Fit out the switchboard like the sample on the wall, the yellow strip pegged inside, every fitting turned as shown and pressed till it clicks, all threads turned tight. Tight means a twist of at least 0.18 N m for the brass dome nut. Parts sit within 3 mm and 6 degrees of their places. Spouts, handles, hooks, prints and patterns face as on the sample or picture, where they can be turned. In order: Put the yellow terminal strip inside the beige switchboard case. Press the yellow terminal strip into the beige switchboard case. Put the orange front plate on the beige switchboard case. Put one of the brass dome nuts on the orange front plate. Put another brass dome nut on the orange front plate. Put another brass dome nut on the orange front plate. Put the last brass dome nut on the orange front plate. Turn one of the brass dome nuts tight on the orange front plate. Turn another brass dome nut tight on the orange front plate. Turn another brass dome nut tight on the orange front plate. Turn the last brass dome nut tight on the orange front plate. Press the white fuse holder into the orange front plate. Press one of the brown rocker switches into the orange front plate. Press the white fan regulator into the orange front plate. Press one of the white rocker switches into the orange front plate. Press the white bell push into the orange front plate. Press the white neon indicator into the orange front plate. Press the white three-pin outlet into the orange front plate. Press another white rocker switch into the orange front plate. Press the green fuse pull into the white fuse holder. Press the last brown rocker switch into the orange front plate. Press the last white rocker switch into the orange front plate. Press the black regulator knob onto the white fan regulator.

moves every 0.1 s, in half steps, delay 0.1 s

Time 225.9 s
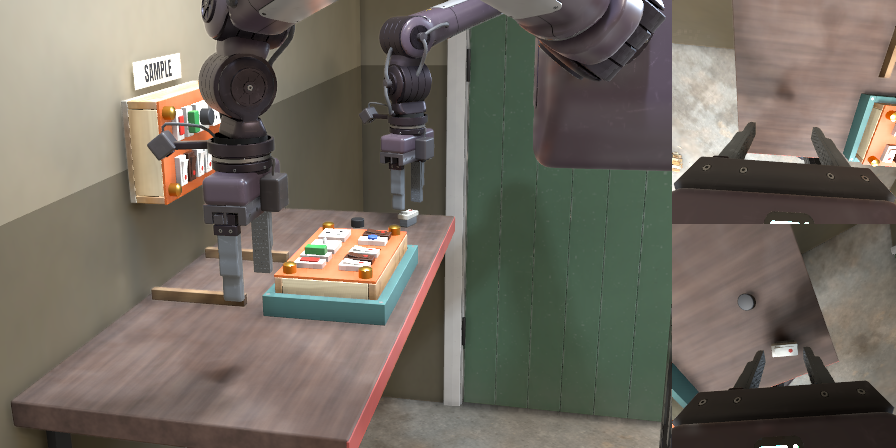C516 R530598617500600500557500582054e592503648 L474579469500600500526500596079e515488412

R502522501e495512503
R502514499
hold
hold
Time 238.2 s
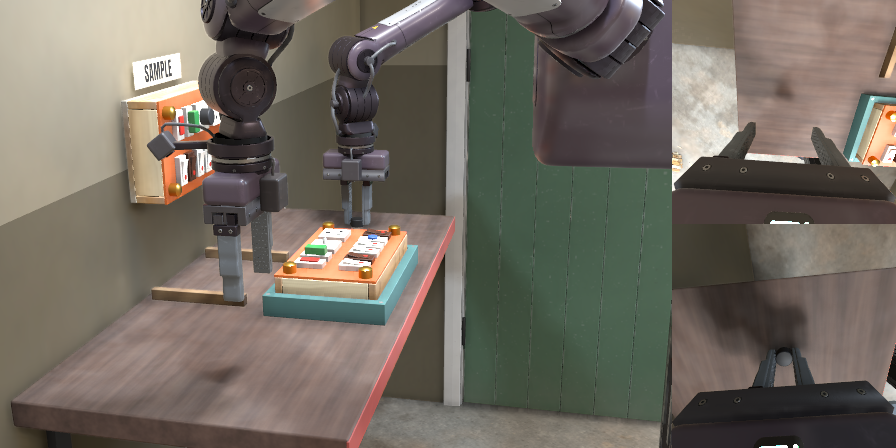C516 R507605617500600500597500474023e568501643 L474579469500600500526500596079e515487412

R488430423
R485426404
R483436389e439464461
R481456384e426472448
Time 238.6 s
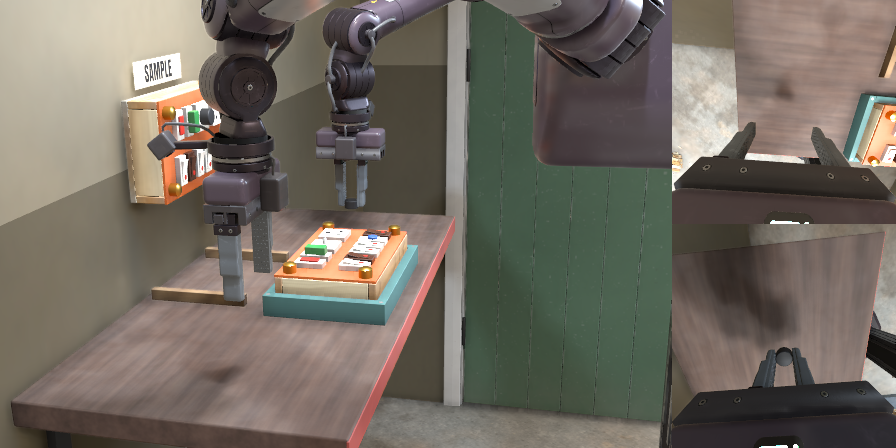C516 R504591601500600500597500474023e562496639 L474579469500600500526500596079e515487412

R481476384e423468437
R482492386e425474431
R481498388e428490428
R484500387e431502425
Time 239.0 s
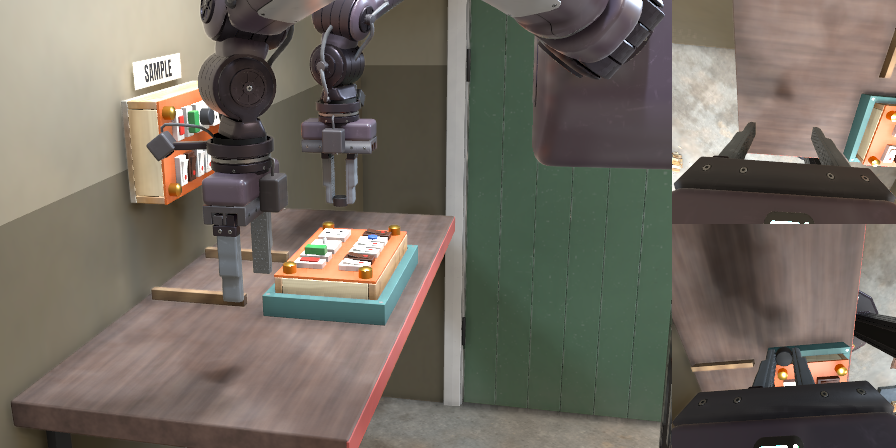C516 R499585576500600501597500474023e546489626 L474579469500600500526500596079e515487412

R483500389e436506420
R484498401e448506424
R487498417
R492498443
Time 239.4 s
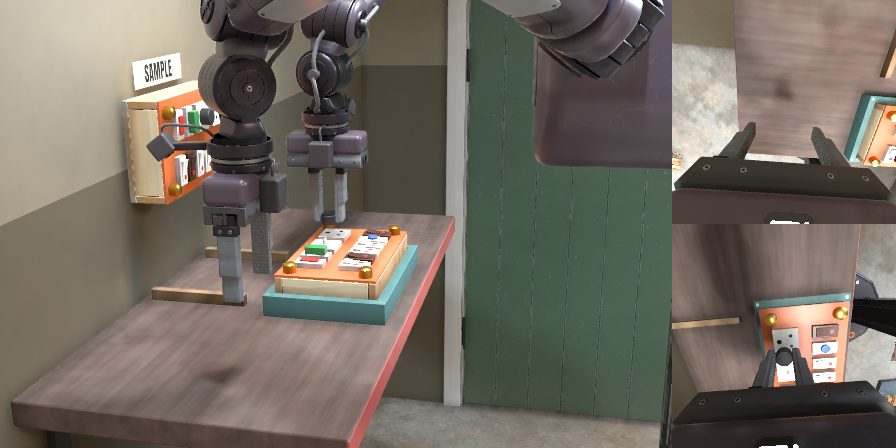C516 R495585551500600500597500474023e532489609 L474580469500600500526500596079e515487412

R497498468
R502500488
R502500499
hold
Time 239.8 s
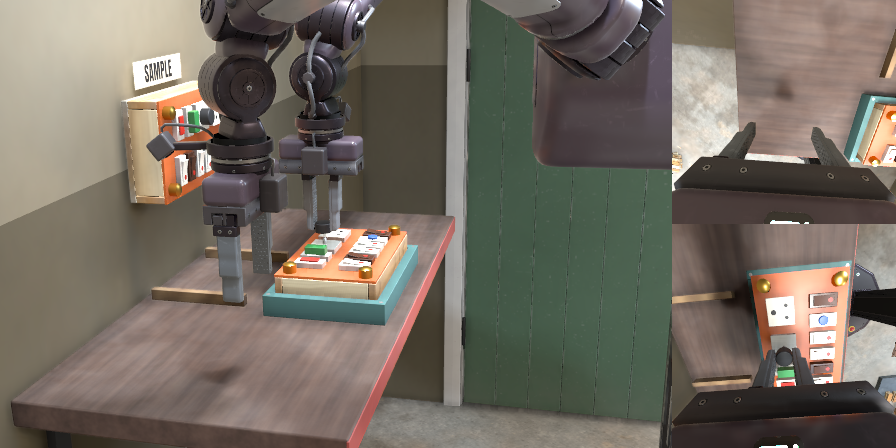C516 R493585542500600500597500474023e528490602 L474579469500600500526500596079e515487412

hold
hold
hold
R503498503
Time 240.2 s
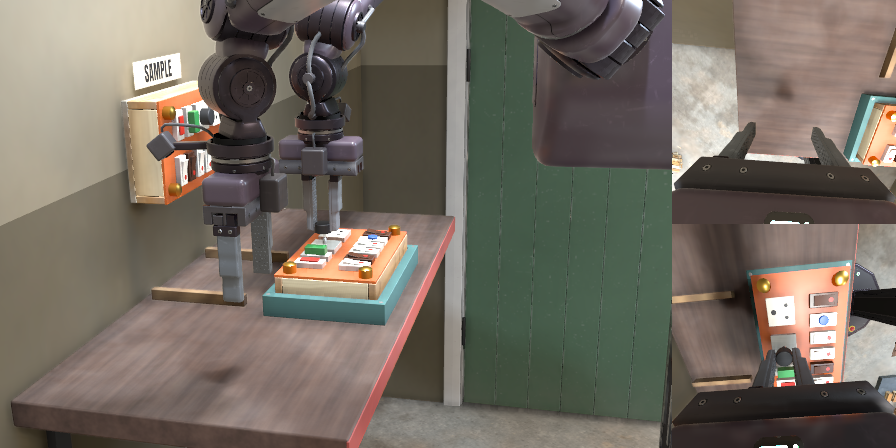C516 R493585542500600500597500474023e528490602 L474579469500600500526500596079e515487412

hold
hold
hold
R503502503
R505506506
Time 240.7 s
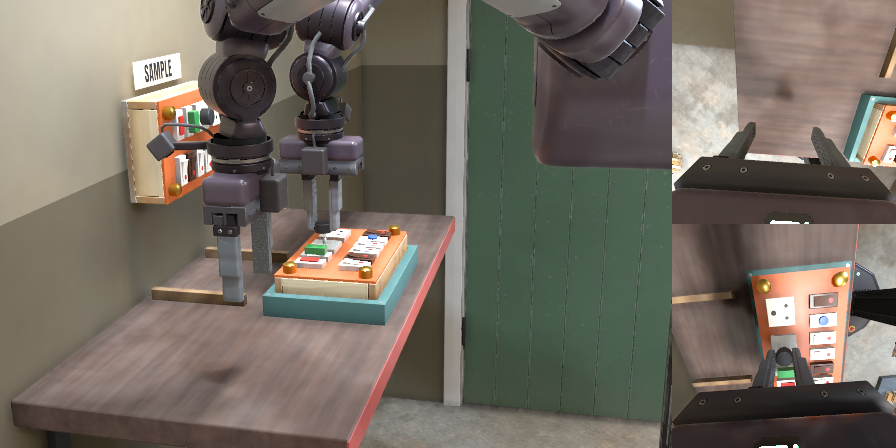C516 R493585542500600500597500474023e528490603 L474579469500600500526500596079e515487412

R505508506
R503508503
R502508501
R502508501
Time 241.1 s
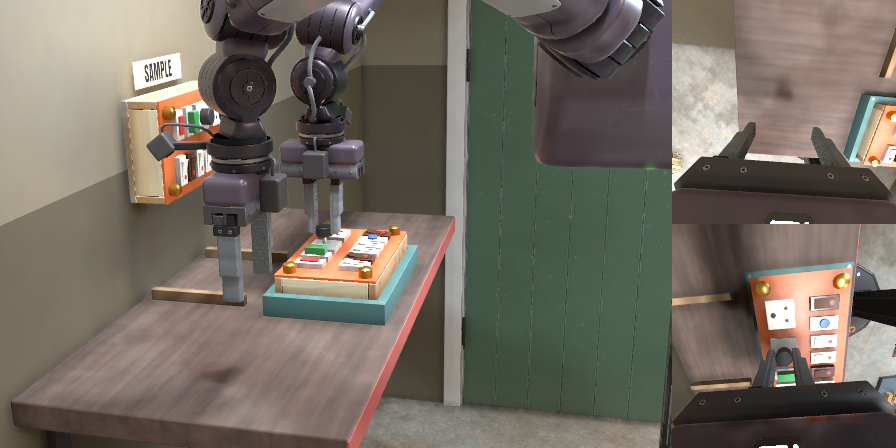C516 R494587543500600500597500474023e528491603 L474579469500600500526500596079e515487412

R502506501
R504504501
hold
hold
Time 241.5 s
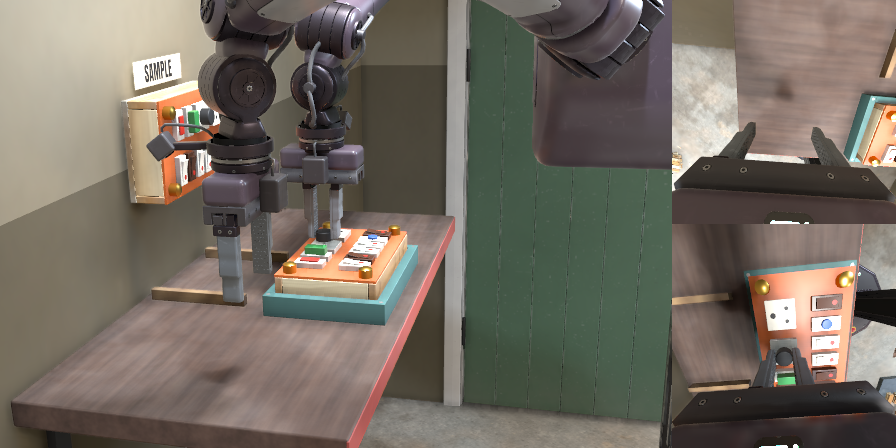C516 R494589543500600500597500474023e528492603 L474579469500600500526500596079e515487412

hold
R502502501
R502506501
R502510501
R503514503
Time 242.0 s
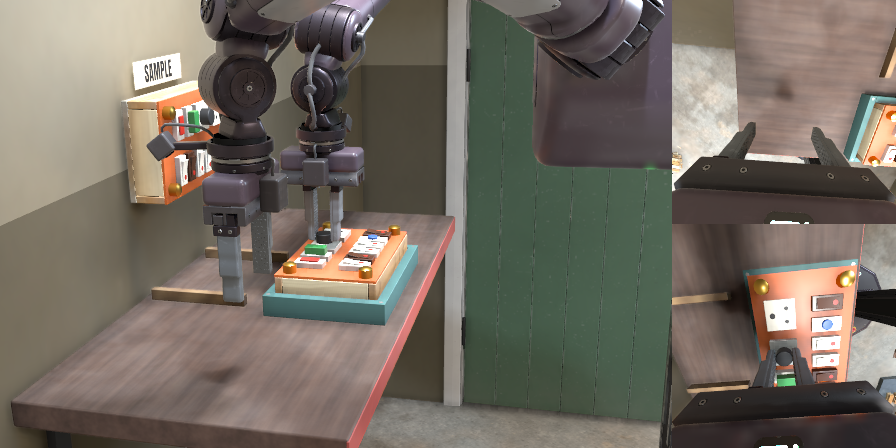C516 R494590543500600500597500474023e528493603 L474579469500600500526500596079e515487412

R503518503
R503524503
R503526503
R503530503
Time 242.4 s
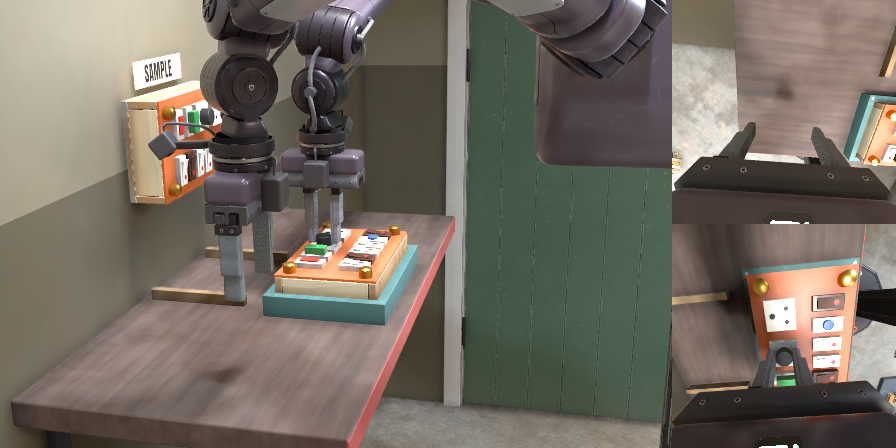C516 R494590543500600500597500474023e527493603 L474579469500600500526500596079e515487412

hold
hold
R503516503
R503504503500500500510
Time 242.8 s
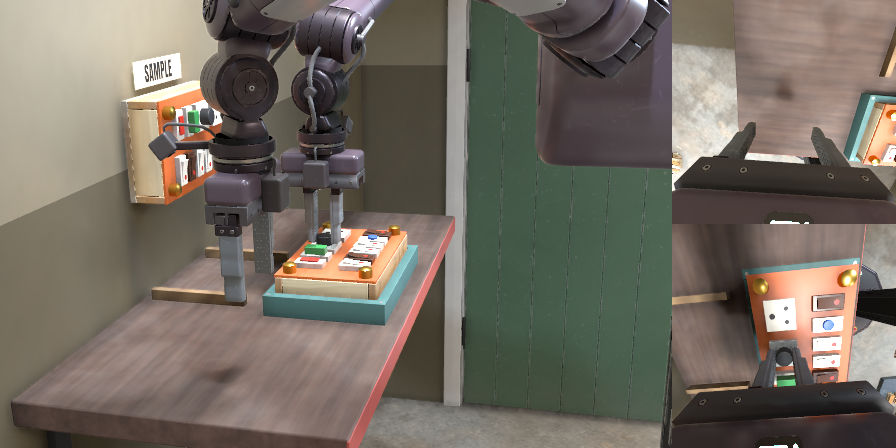C516 R494590543500600500597500474023e527494603 L474579469500600500526500596079e515487413

R503500503
hold
hold
hold
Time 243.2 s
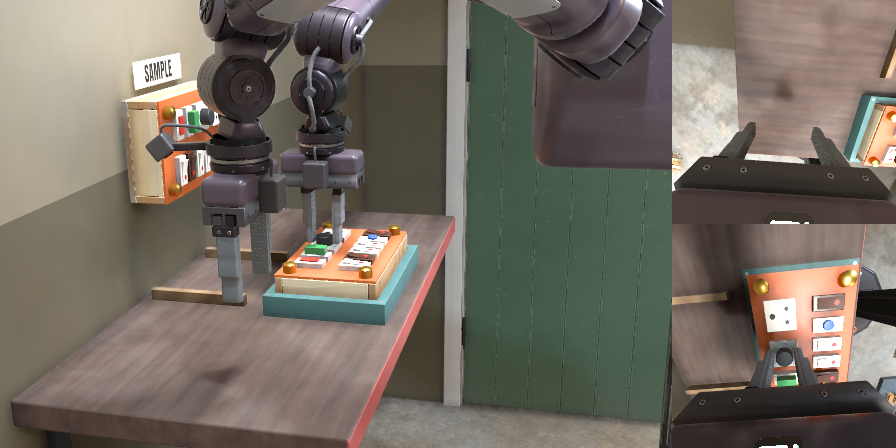C516 R493590543500600500597500474033e528494603 L474579469500600500526500596079e515487412

hold
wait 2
R502486501
R503468497500500500540e502478492
R506444479500500500540e504454478
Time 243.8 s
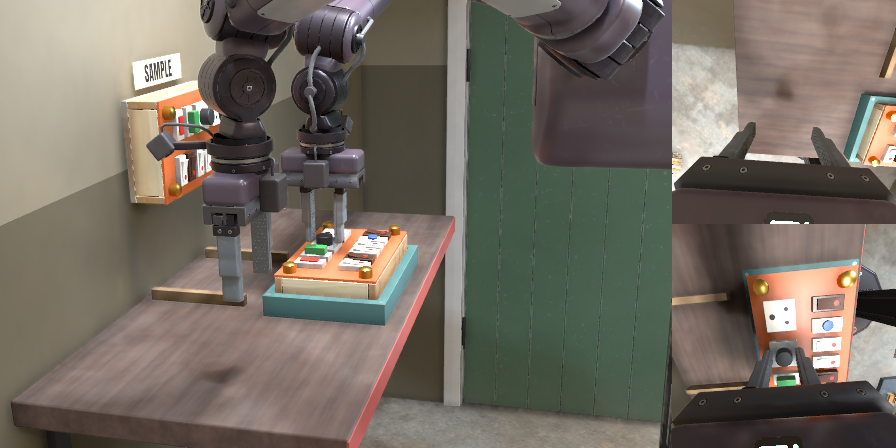C516 R493589543500600500597500474033e528493603 L474579469500600500526500596079e515487412

R511424457500500500540e505440464
R516414438500500500540e508430446
R517416428500500500536e508436438
R515438442e505460449
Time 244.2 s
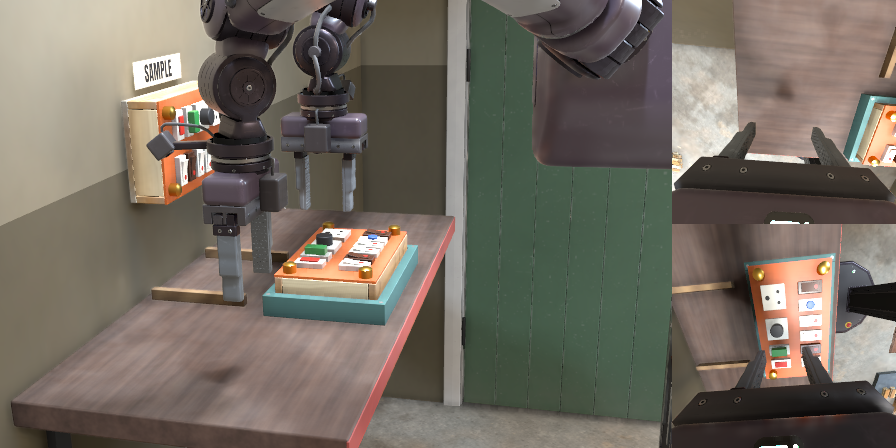C516 R495574534500600500597500474058e529480596 L474579469500600500526500596079e516487412

R511460464e504472466
R505482485e504484480
hold
R503500503
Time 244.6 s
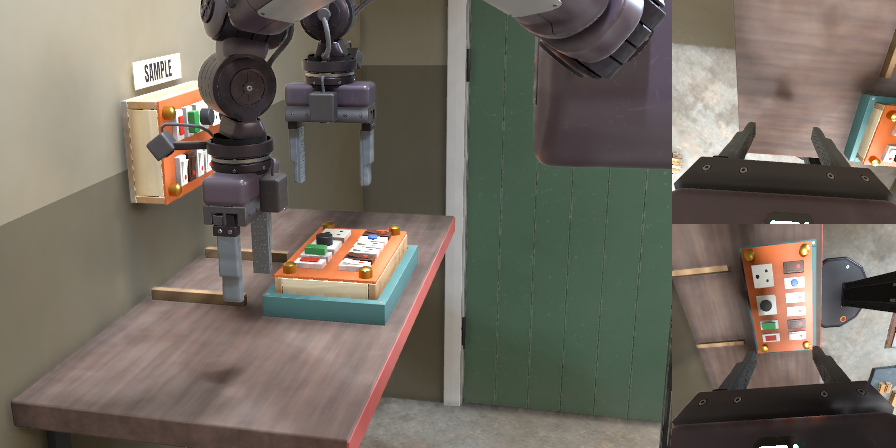C516 R497564525500600500597500474080e531472588 L474579469500600500526500596079e515487412

hold
hold
hold
hold
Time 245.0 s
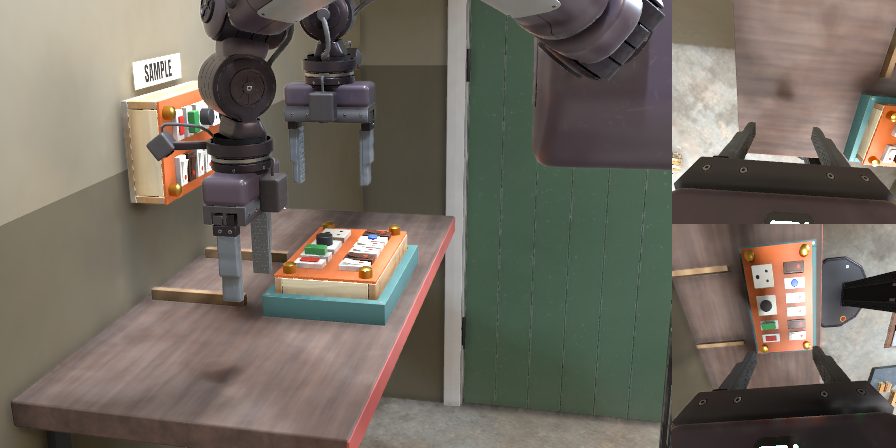C516 R497564525500600500597500474080e531472588 L474579469500600500526500596079e515487412

hold
hold
hold
hold
